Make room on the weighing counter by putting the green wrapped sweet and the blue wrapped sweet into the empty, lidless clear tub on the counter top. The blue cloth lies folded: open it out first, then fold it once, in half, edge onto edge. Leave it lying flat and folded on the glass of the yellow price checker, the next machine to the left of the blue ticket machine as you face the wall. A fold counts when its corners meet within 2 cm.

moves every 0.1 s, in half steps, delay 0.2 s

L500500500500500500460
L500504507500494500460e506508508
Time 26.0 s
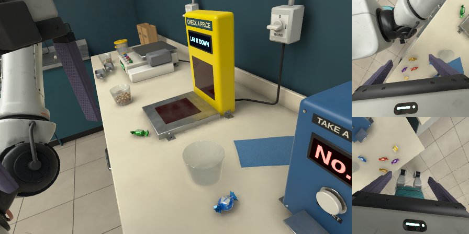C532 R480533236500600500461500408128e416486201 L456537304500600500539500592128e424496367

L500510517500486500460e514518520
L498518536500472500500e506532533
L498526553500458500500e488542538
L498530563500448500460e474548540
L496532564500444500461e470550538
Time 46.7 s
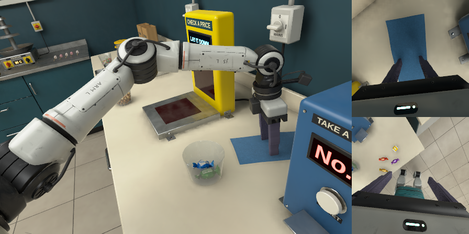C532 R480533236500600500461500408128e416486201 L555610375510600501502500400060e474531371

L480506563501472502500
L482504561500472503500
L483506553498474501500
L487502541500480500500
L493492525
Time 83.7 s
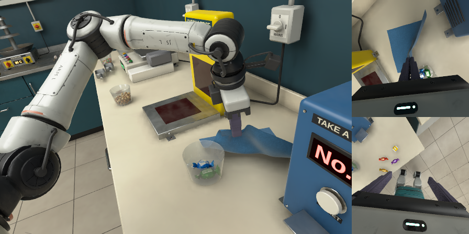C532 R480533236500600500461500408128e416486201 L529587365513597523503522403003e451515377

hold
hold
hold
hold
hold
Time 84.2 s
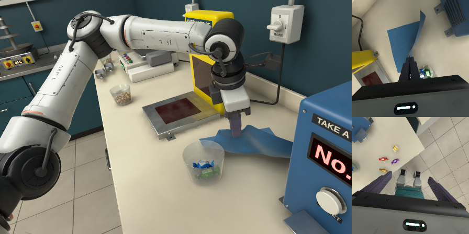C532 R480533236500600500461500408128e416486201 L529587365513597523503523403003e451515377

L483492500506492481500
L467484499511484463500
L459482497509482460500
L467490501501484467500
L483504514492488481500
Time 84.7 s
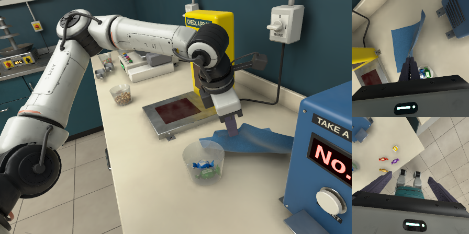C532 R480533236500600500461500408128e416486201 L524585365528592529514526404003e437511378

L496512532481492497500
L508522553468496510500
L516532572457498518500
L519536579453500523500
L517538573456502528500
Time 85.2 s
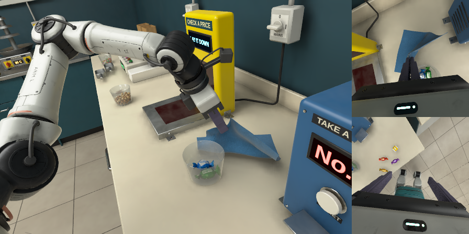C532 R480533236500600500461500408128e416486201 L522588373532594515524508403003e429518384

L512544552468508535500
L503546529480514538500
L494536509493516532500
L488524501500516522500
L489514498503516518500e541554496
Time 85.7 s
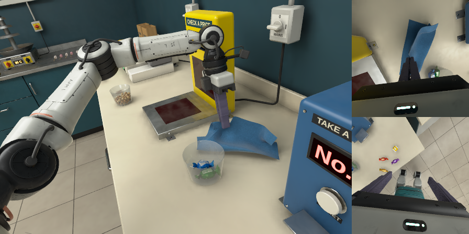C532 R480533236500600500461500408128e416486201 L525598387505599484521483404003e448533386

L492514496503518518500e544576493
L488518501499514516500e533550491
L484512501499510513500e514498492
L491506494500510510500e514464488
L496504491501510509500
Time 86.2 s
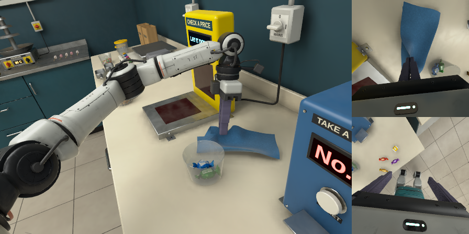C532 R480534236500600500461500408128e416486201 L522603387484597484509485402003e459548385

L494508492500510510500
L493508493499510508500
L494508495499510508500
L494508495499510508500
hold
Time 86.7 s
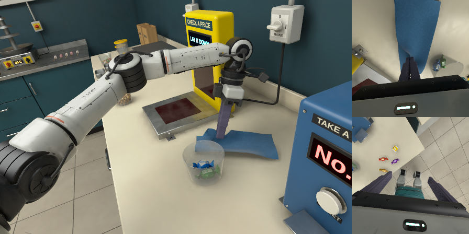C532 R480533236500600500461500408128e416486201 L520605385474595486501485401003e464541381

hold
hold
hold
L499500498500500500527
hold
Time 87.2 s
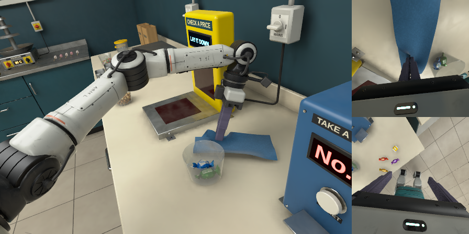C532 R480533236500600500461500408128e416486201 L519606385470594486497485401003e466539380

L500500500
hold
hold
hold
L501498502500500500515
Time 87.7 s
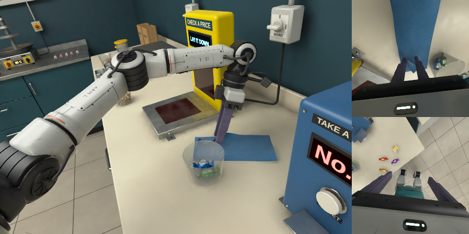C532 R480533236500600500461500408128e416486201 L519606384469594486497485401030e466539380

L501488509
L501474516500500500513
L503458518
L501448519500498500500
L499440516503488498500e502460489
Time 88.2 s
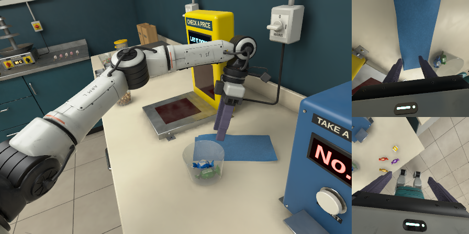C532 R480533236500600500461500408128e416486201 L519601387470594486497485401058e467536378

L493440507506474498500e485456493
L487456499509460496500e465474512
L483480490511452495500e445496529
L481494487511446495500e439500531
L482498485511444495500
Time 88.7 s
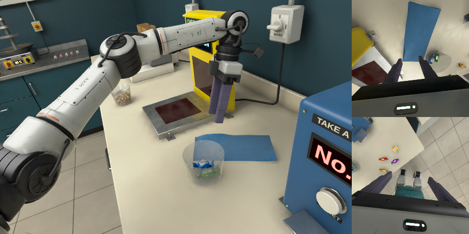C532 R480533236500600500461500408128e416486201 L517588388477596485524491403058e460529380

L482496485513444494500
L481496487513444494500
L481496487510444493500
L482498488510444493500
L482498488511444495500
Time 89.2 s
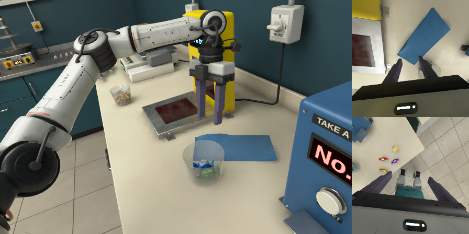C532 R480533236500600500461500408128e416486201 L512588385491599487570497429058e443523384

L481496487511444495500
L482496488511446495500
L480496489511448495500
L484496491508460494500
L489498495505474497500
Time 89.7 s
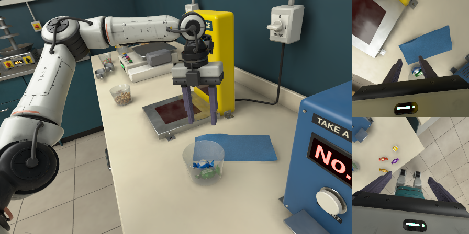C532 R480533236500600500461500408128e416486201 L507587381502600497596497473058e431513380

L496500498502486499500
L499500498
hold
hold
L500516500
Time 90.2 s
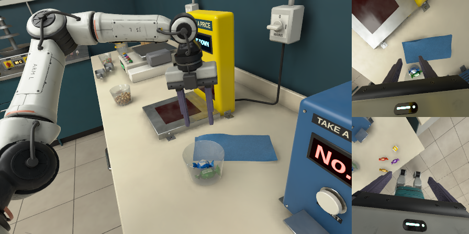C532 R480533236500600500461500408128e416486201 L505587381504600499599496485058e428510379

L500536500
L501554502500498500500
L501566502
L501570502500498500500
L500566500
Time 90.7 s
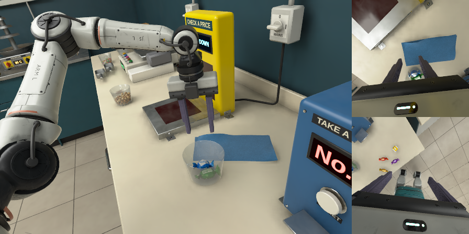C532 R480533236500600500461500408128e416486201 L505595381504600499599496486058e429512380

L500552500500498500500
L500534500
L498524501
L500518500
L500510500
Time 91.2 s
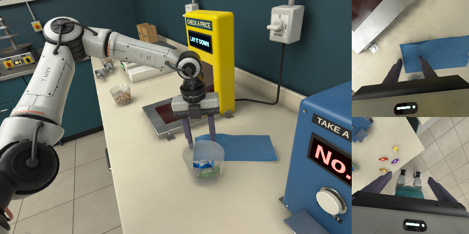C532 R480533236500600500461500408128e416486201 L505610381503600499599496487058e433515382

hold
hold
L500508500500500500500
L500508500500500500490
L500512500
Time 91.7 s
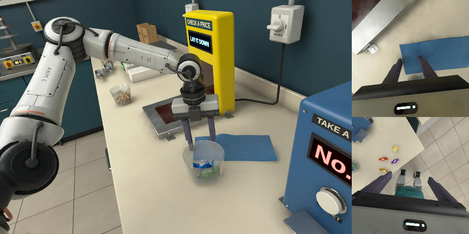C532 R480533235500600500461500408128e416486201 L505611381504600500599496487058e433516382

L503514500500500500480
L507514500
L510514498498500501490
L512514499498500501490
L512514499498500501490
L509514499500500503490
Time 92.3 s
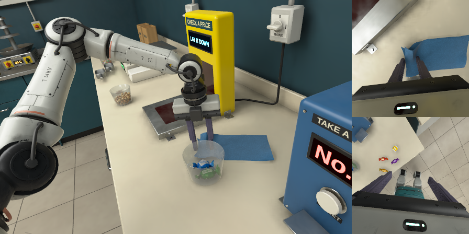C532 R479533235500600500461500408128e416486201 L507611381505600500599495487032e434516382

L510514498500500503490
L509514499500500503490e512514506
L509514499500500503490
L509514499500500503493
L512514499500500503495
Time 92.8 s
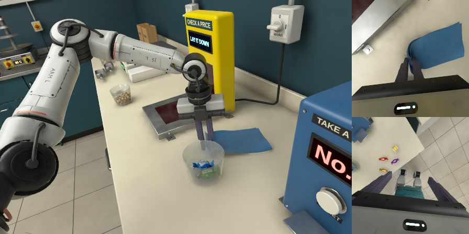C532 R480533235500600500461500408128e416486201 L510611381505600500599495487013e436518383

L512514499
L509514499
L506514498500500500500
hold
hold
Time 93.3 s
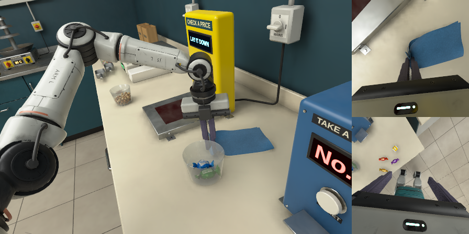C532 R479533235500600500461500408128e416486201 L512611380504600499599496487006e439520383

L502502499
L503486500
L504456502501500502500
L503424500
L503404500
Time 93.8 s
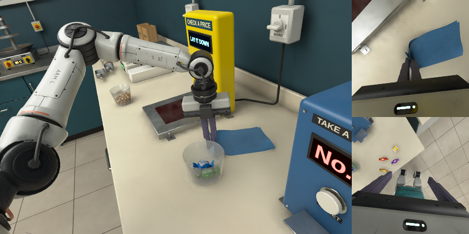C532 R480533236500600500461500408128e416486201 L513606380503600500599497487006e438518382

L504394502500500503500
L504392502
L504390502
L503390500500500503500
L502392503500504503500
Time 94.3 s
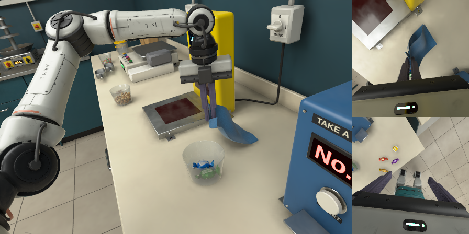C532 R480533236500600500461500408128e416486201 L514581381502600500599498487006e437513379

L496404515501518502500
L486416529501532502500
L474444540501546502500
L470472545500554500500
L469492546500558500500e482510510
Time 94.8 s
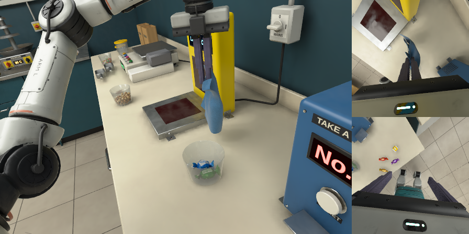C532 R480533236500600500461500408128e416486201 L511553386500600500594500465006e440506374

L467498547501558502490e481508508
L469500546501558502500e482504505
L469502546500558500500e482502505
L469500543500554500500
L473500538502548499500e485506506
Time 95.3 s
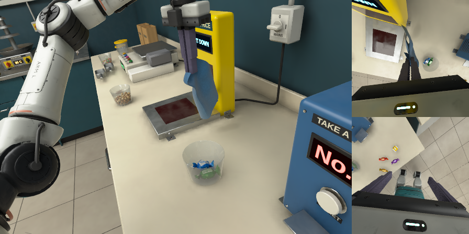C532 R480533236500600500461500408128e416486201 L503552399500600499562499422005e435508377

L482502527503536500500e492498499
L488500518501522502500e497494495
L494498509501510502500
L498500501500504500500
hold
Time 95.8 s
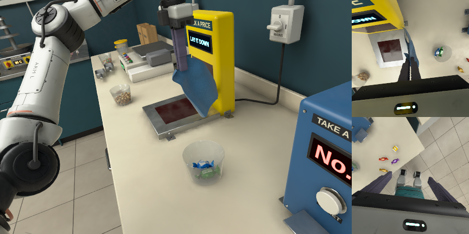C532 R480533236500600500461500408128e416486201 L498552406500600500538500407005e433509377

hold
hold
hold
hold
hold
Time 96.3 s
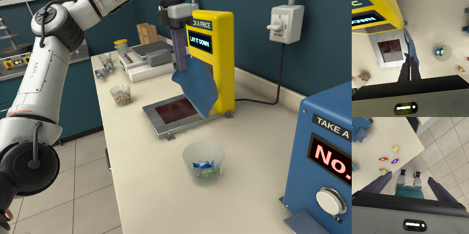C532 R480533236500600500461500408128e416486201 L498552406500600500537500407005e433509377

hold
hold
hold
hold
hold
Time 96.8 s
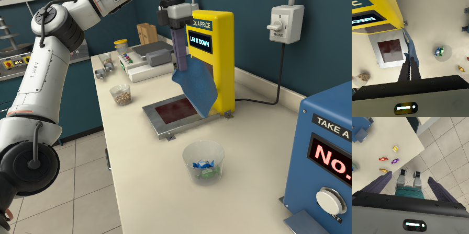C532 R480533236500600500461500408128e416486201 L498552406500600500537500407005e433509377

hold
hold
hold
hold
hold
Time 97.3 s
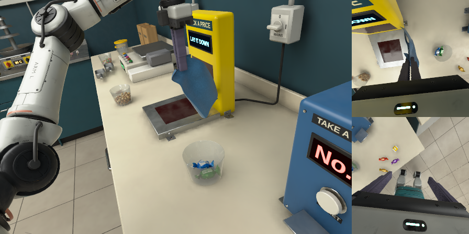C532 R480533236500600500461500408128e416486201 L498552406500600500537500407005e433509377

hold
L493500497498506497500
L484500491494514495500
L467502484485524493500
L454508483480534489500
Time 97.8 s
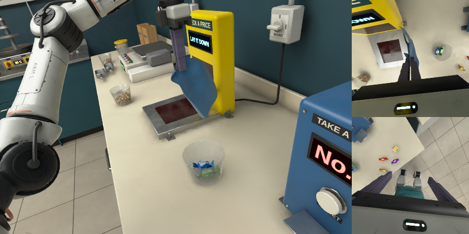C532 R480533236500600500461500408128e416486201 L496552405502600498533497405005e430510378

L449522497479536488500e447536522
L453534513480532489500e460528513
L469542532487520495500e482524510
L482546547493508497500
L490548551497504500500
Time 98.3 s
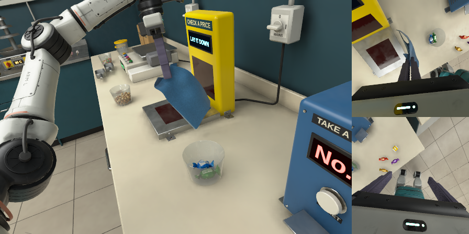C532 R480533236500600500461500408128e416486201 L485559406508597479504479402005e419518383

L491548553499504498500e512510506
L491548553e512508504
L489548554502502499500e516518509
L492548555
L495548555503502500500
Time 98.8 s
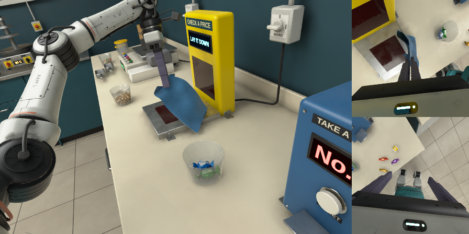C532 R480533236500600500461500408128e416486201 L482571419509597477502477403005e421522385

L495548555507502503500
L495550555510500503500
L495550555510500503500
L496548557510500503500
L497548556508500504500
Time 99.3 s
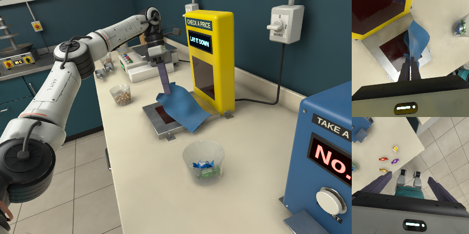C532 R480533236500600500461500408128e416486201 L480586436507598481501481402005e431531389

L498546553508500504500
L499534540507500503500
L497522527506500501500
L498510514
hold
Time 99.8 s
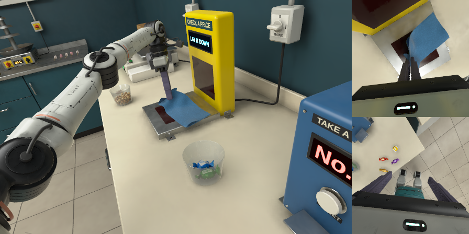C532 R480533236500600500461500408128e416486201 L479597447505599487501486401005e445540389

hold
hold
hold
L496500512507500503540
L492500523515498507540
L490500527517498507540
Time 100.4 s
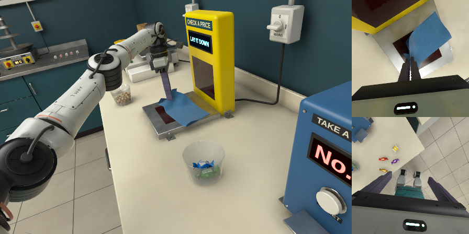C532 R480533236500600500461500408128e416486201 L479597448505599487501487401005e446540388

L490496527516498506540
L494484519512498504534
L497468507510496503500
L493444497510494503500
L483428490511492505500
